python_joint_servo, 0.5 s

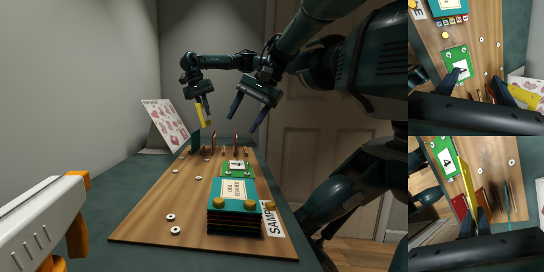R joints 108 59 -111 86 -64 96 -40, 443 -339 823, -28 18 -94, 86 -40 -33, 8. L joints 98 2 -95 108 69 -80 -23, 382 -114 817, 42 -20 -89, 64 -63 44, 67. Torso joints 218. Base. Camera 578 390 887, -17 -96 -21, -98 17 0
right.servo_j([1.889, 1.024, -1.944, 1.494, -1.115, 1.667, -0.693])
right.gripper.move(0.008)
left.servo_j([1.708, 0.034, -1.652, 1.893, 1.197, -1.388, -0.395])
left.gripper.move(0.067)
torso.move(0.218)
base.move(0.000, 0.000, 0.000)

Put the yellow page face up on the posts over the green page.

right.servo_j([1.823, 0.927, -1.957, 1.566, -0.759, 1.642, -0.410])
right.gripper.move(0.000)
left.servo_j([1.719, 0.116, -1.596, 2.081, 1.044, -1.319, -0.192])
